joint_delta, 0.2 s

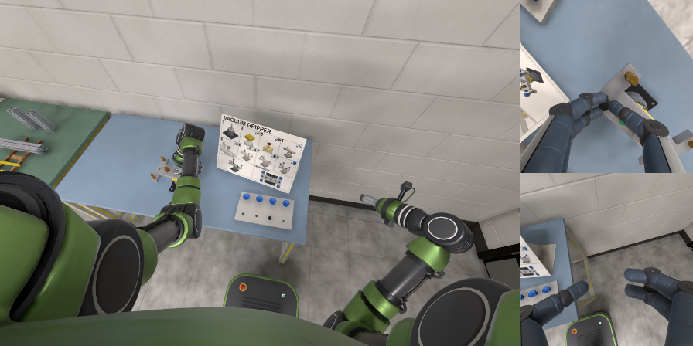R joints 35 -12 137 52 -102 75, 443 -330 332, 59 -13 -80, -20 -98 1, 44, tips 0 -31 129, 12 30 131, -12 30 131. L joints 15 22 72 -36 -107 -74, 545 404 145, 3 -4 -100, -61 79 -5, 4, tips 0 11 145, 12 -9 147, -12 -11 146. Torso joints 828. Base. Camera 101 12 969, 51 9 -85, 18 -98 0

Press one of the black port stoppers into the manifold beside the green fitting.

R500500500500500500499t500500500i500500500m500500500 L501499490502509505496t500490496i500509497m500508497 B500500500
